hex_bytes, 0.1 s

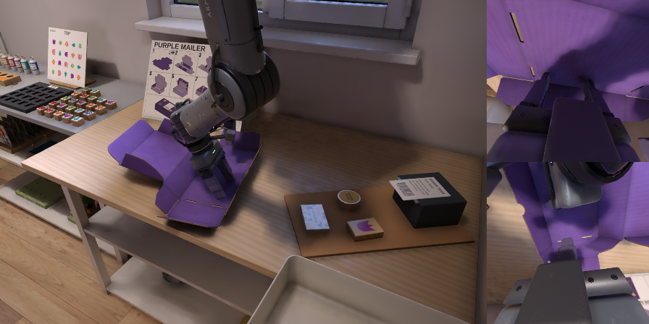R -55 519 904, -4 100 -8, -95 -1 30, 0. L -69 599 787, 42 90 -13, 30 0 95, 70. Base. Camera 619, -2 55 83, 100 3 0

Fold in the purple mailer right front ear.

75B7357D97BC7F67FAFF2800800800800800800420800800800
